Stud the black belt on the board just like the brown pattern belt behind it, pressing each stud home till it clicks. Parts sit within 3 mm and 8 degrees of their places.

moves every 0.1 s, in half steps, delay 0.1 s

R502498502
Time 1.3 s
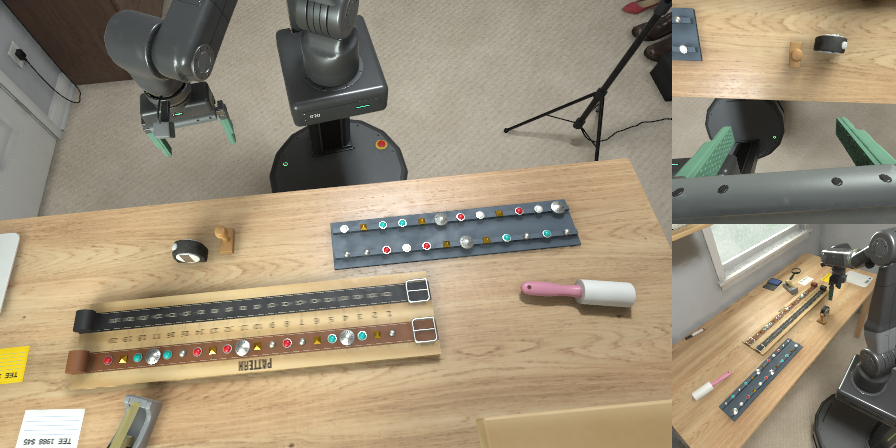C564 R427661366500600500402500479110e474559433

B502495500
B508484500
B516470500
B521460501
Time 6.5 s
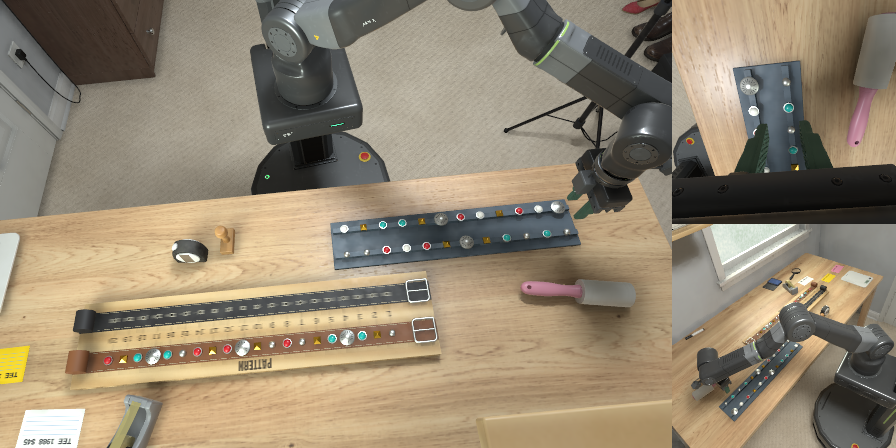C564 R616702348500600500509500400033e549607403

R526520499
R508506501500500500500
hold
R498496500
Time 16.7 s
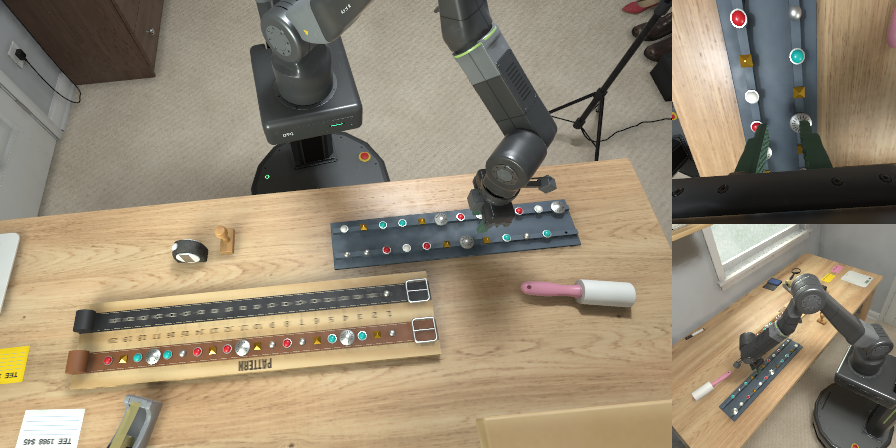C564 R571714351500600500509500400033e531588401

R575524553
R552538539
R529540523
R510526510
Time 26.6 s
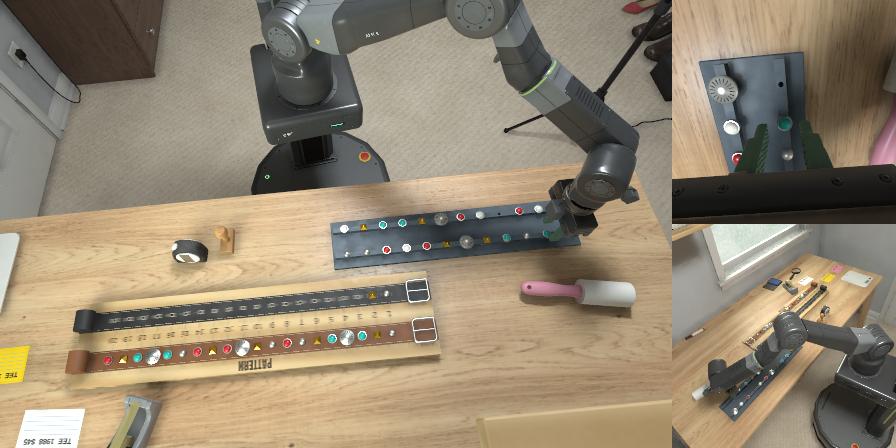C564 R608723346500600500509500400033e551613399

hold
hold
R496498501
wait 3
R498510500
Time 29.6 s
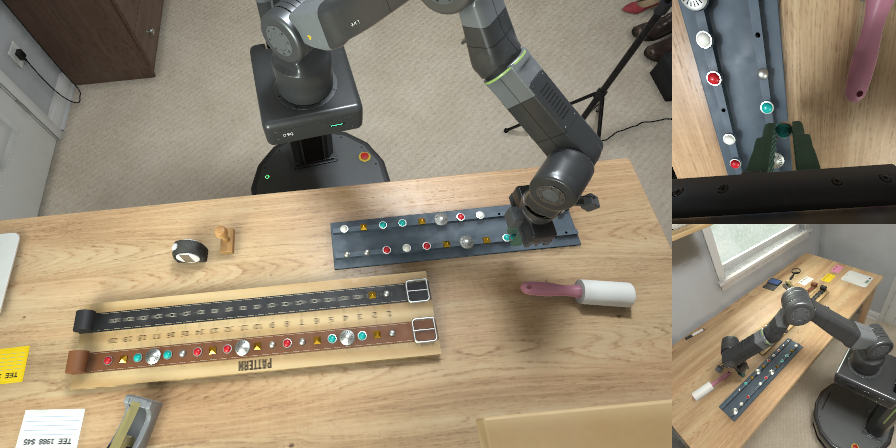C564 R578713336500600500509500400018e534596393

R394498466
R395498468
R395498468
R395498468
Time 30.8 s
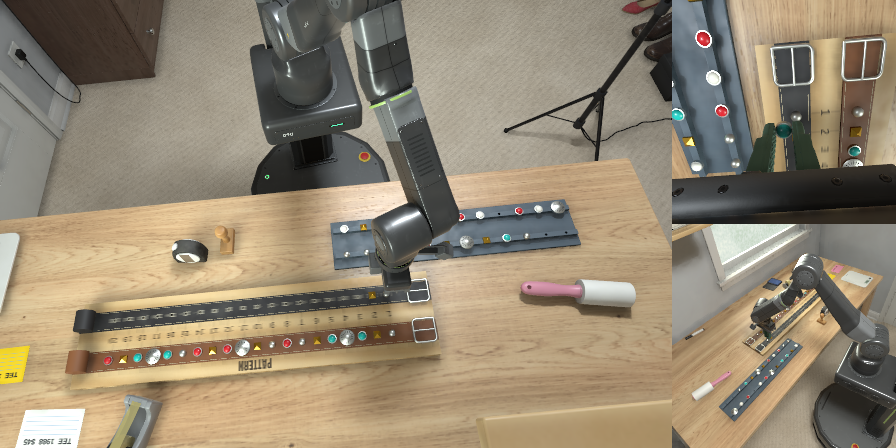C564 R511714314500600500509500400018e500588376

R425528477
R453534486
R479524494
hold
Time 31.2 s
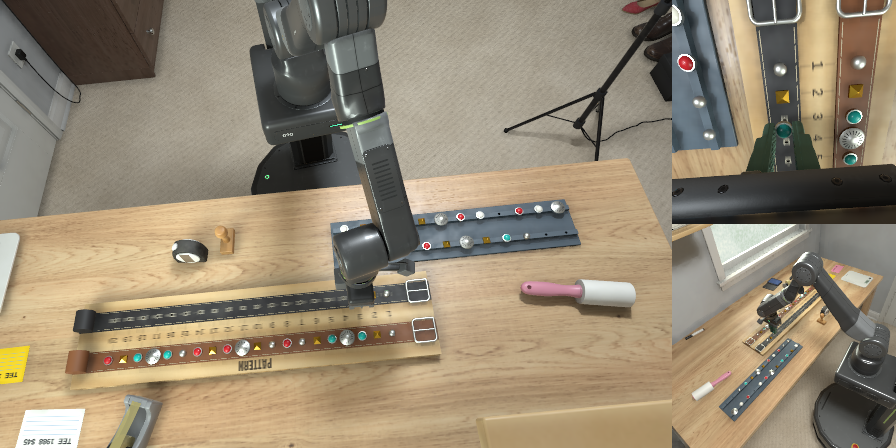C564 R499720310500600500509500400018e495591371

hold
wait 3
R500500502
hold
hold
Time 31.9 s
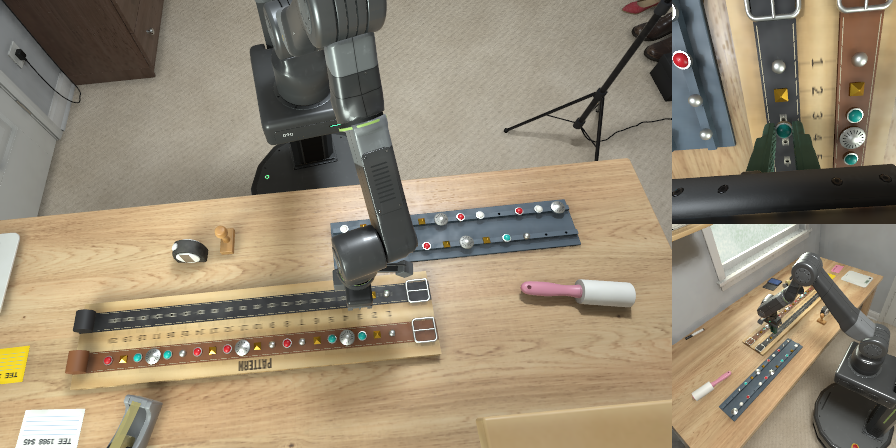C564 R499721310500600500509500400018e495591370

R500498502
hold
R500500502
R500510502
R500522502
R500520502
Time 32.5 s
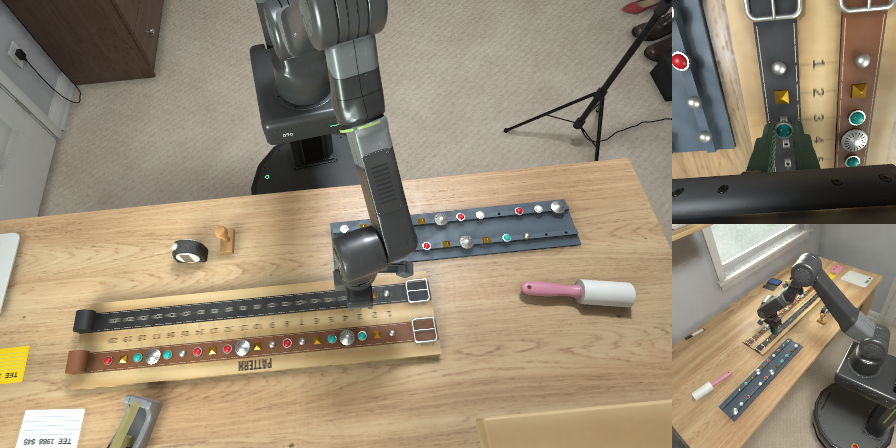C564 R499723310500600500509500400018e496593369

R498512502
R498508502
R498508502
R500508500
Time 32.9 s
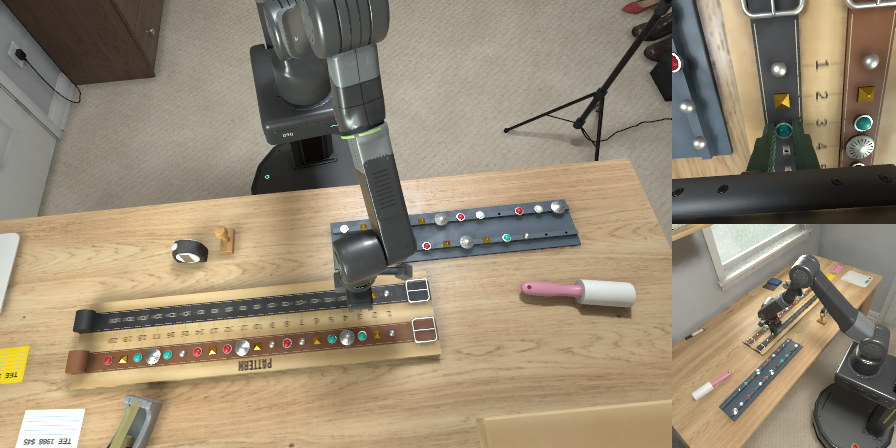C564 R499726310500600500509500400018e496594368

R500506500
R500504502
R500504502
hold
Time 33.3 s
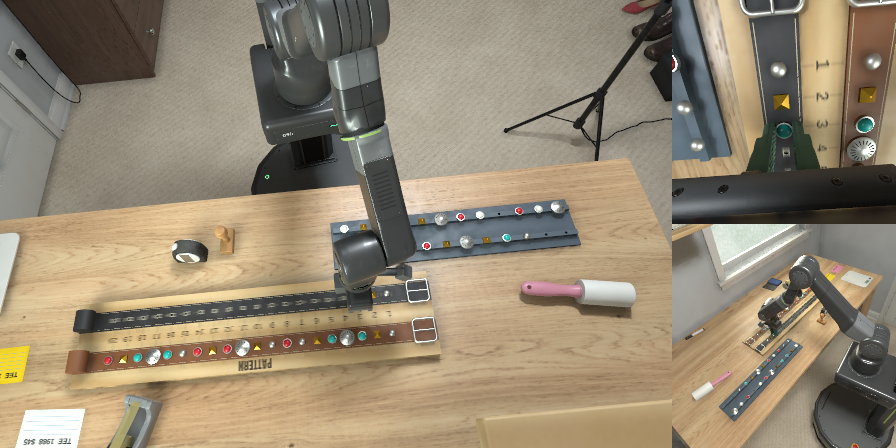C564 R499726310500600500509500400018e496595368

hold
R500502502500500498514
R500498502500500498529
hold
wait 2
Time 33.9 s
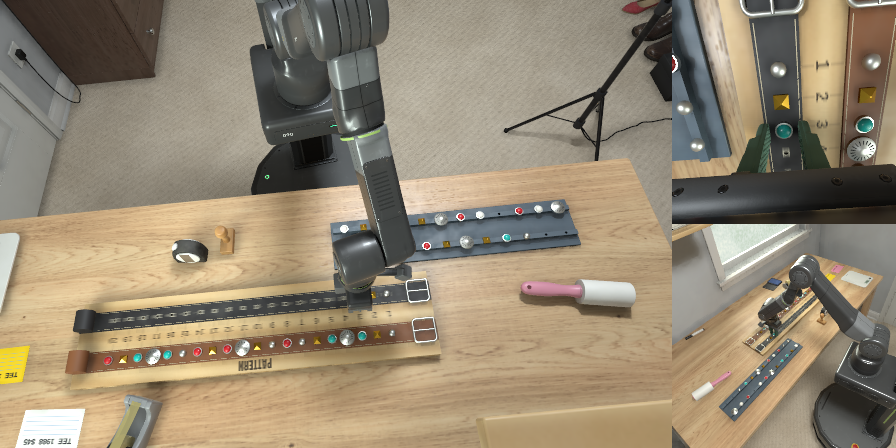C564 R499726310500600500509500400047e496595368

R498494500
R498482500
R503468504
R521454513
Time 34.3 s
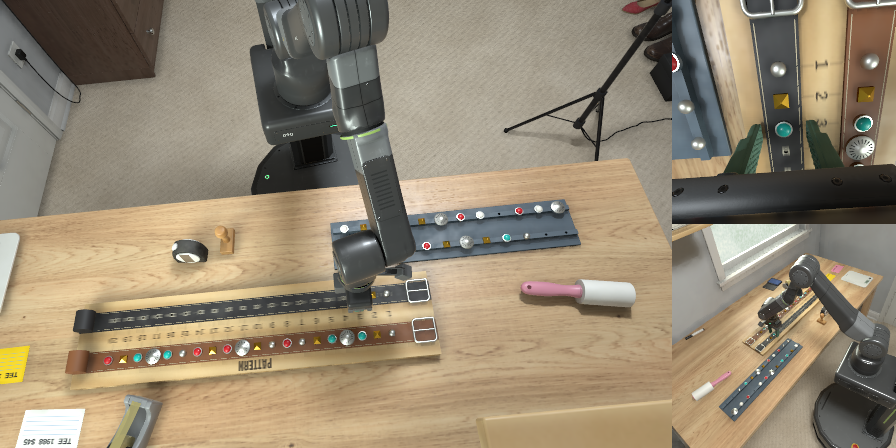C564 R499724310501600500509500400047e496593370

R542446521
R571456532
R593474540
R602488547
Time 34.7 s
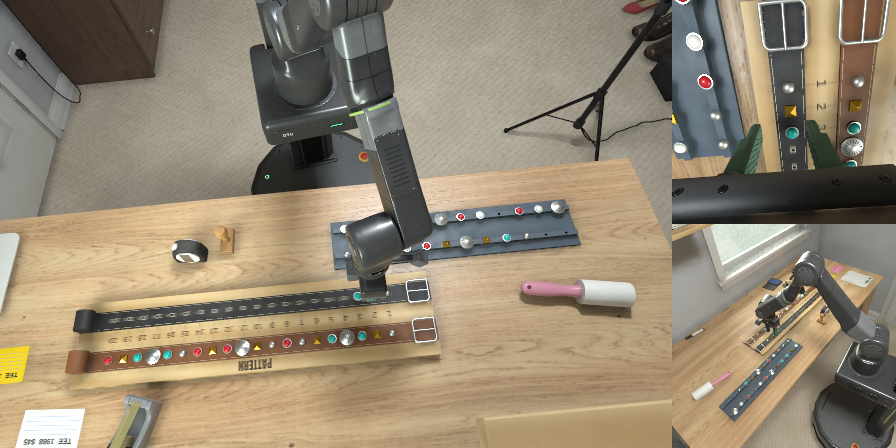C564 R511714315500600500509500400047e502587378

R602494547
R602498547
R602500547500500500500
R602500547
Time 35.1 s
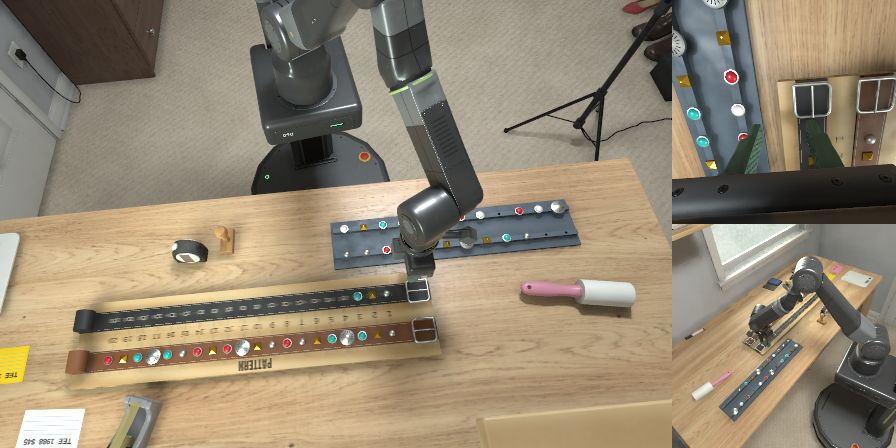C564 R533713325500600500509500400047e513587385

R602498547
R602498547
R602498547
R602498547
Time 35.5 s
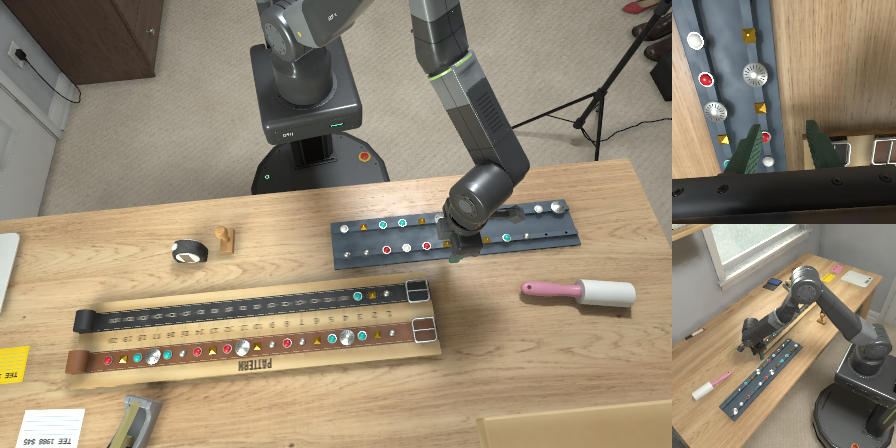C564 R555714335500600500509500400047e524589392

R602498547
R600498547
R602498547
R602498547
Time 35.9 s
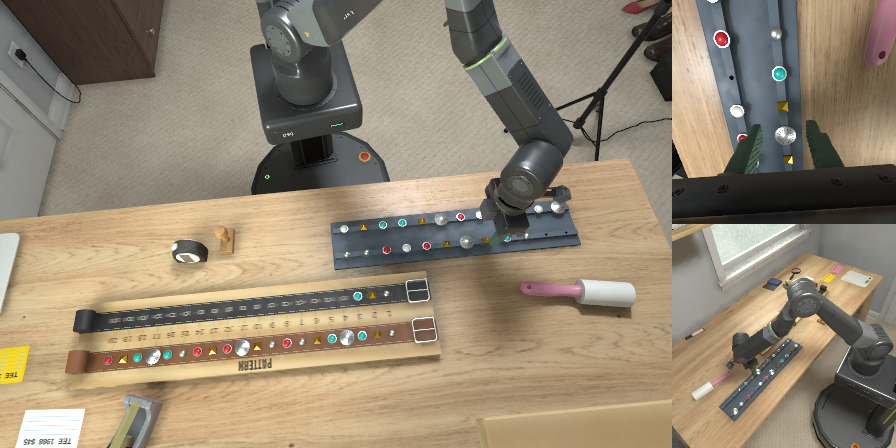C564 R577714345499600500509500400047e535593399

R602498547
R600500547
R600502547
R600512545
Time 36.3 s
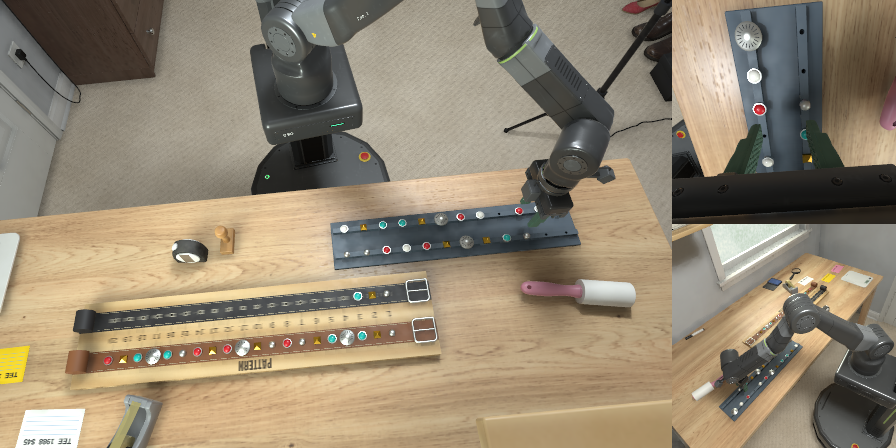C564 R600714355500600500509500400047e546600405

R593524542
R567538531
R538542519
R514528508
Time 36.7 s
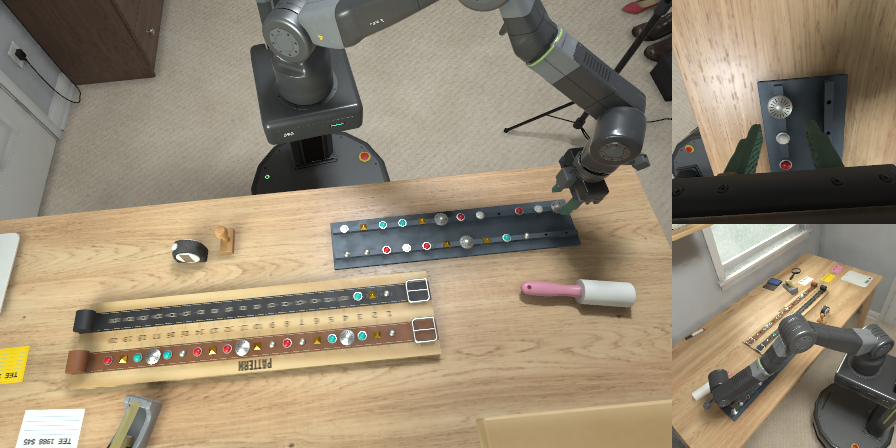C564 R617720363499600500509500400047e555611409

R503508504
hold
hold
hold
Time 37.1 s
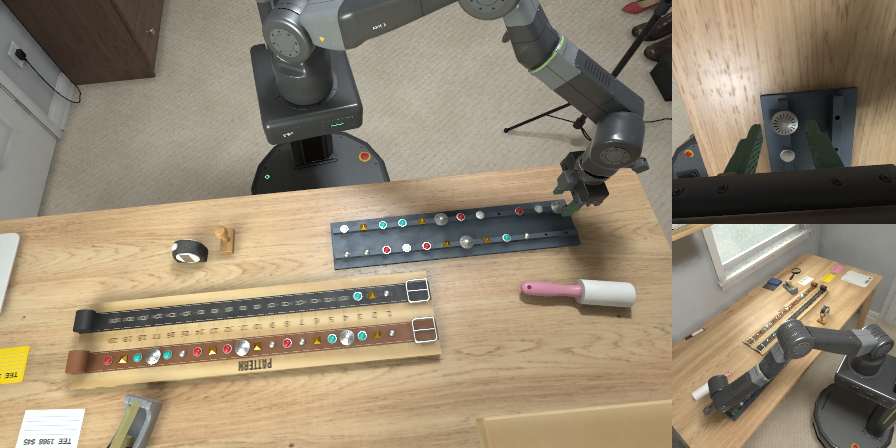C564 R618723363500600500509500400047e556612409

hold
hold
R496496501
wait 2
R498498500
hold
R498506500
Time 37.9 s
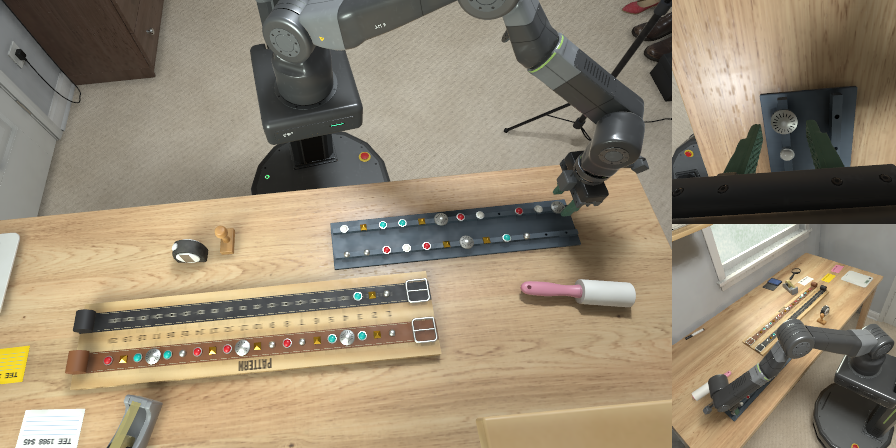C564 R618723363500600500509500400047e555612408

R498518502
R498524502
R498520502
R498512500
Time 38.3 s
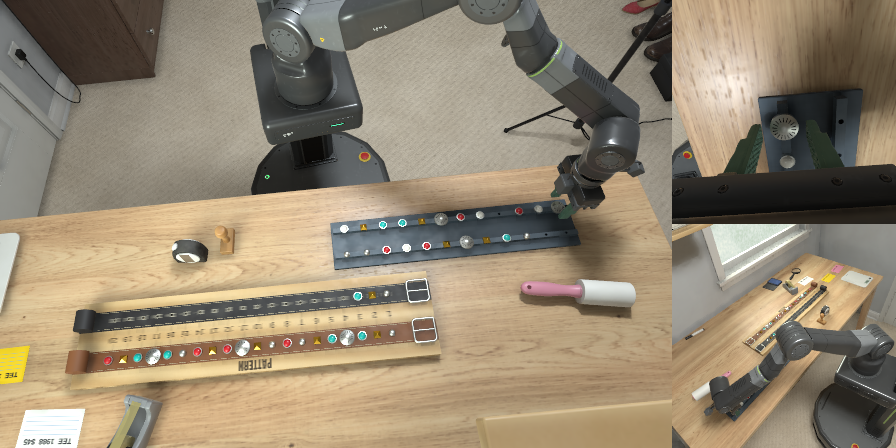C564 R618727363500600500509500400047e557615408

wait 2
R498496502500500500460
R498496502500500500460
R498498500500500500460
R498498500
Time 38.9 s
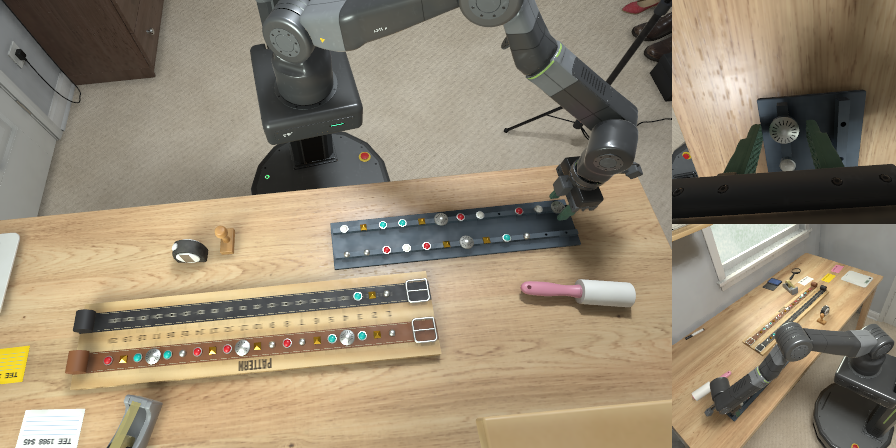C564 R618728363500600500509500400039e557615408

R498498500500500500469
hold
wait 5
R498482502
R496466501
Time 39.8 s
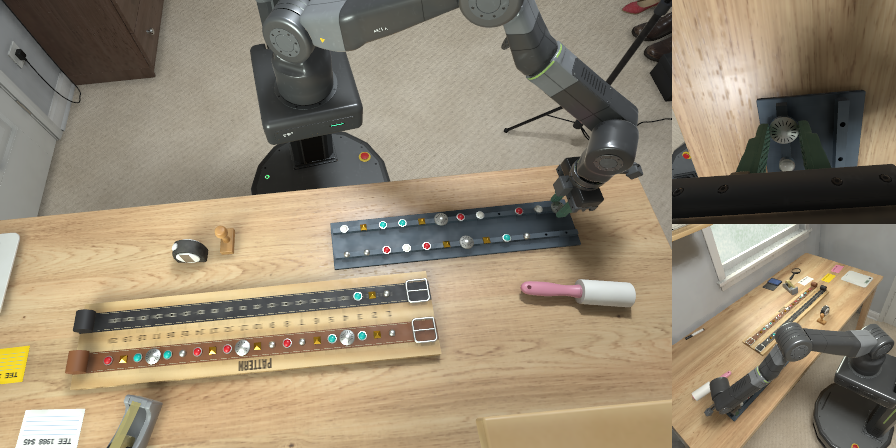C564 R618727363500600500509500400031e557615408

R481446495
R461440487
R434448473
R412466465
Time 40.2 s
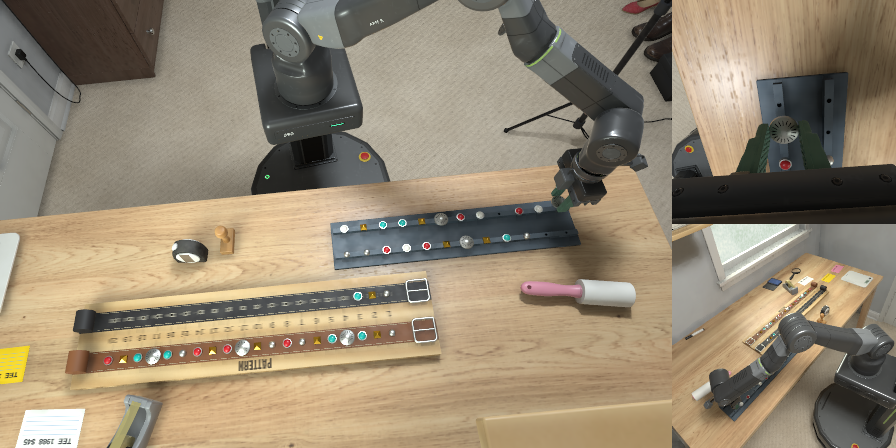C564 R611716360500600500509500400031e550605407

R399482459
R399490459
R397496460
R397498460
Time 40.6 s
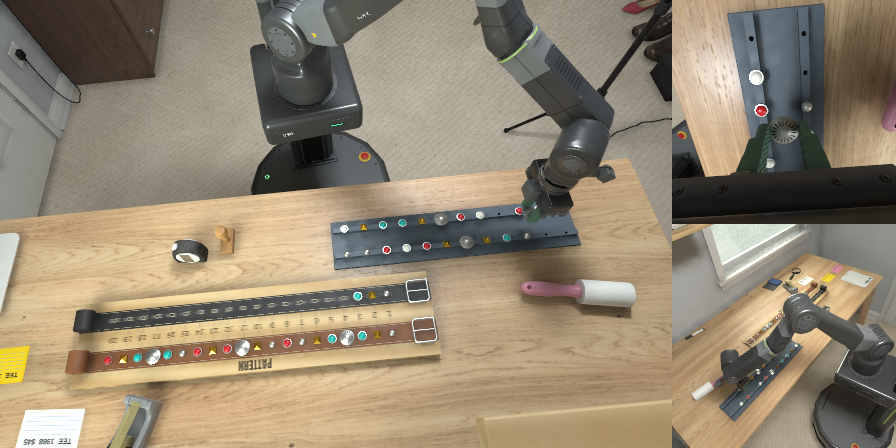C564 R589713351500600500509500400031e539595402

R397498460
R397498460
R397498460
R397498460
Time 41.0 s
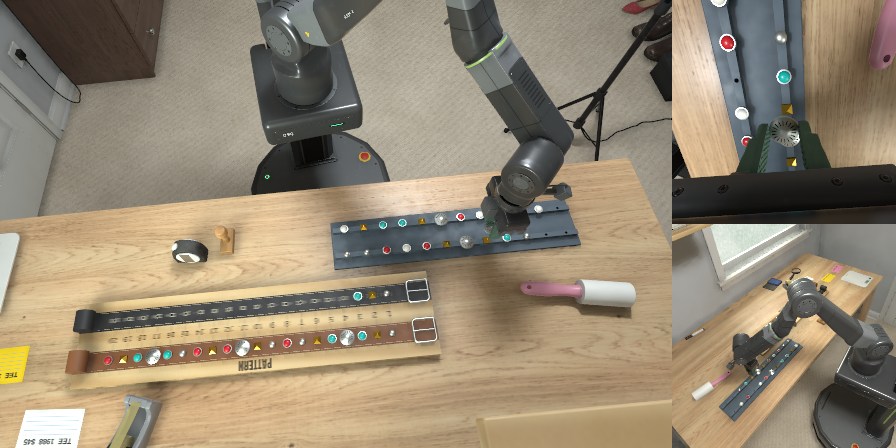C564 R568714342500600500509500400031e529590396

R397496460
R397498460
R397498460
R399498459
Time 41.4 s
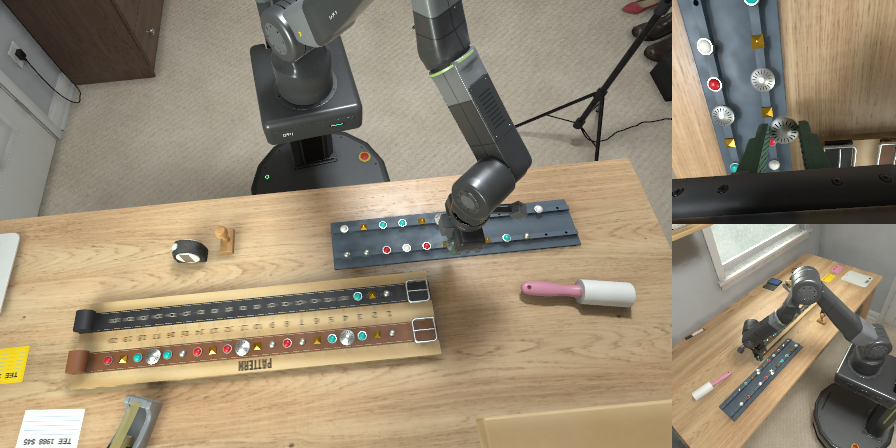C564 R546714333500600500509500400031e518587389

R399498457
R397500460
R397498460
R397498460
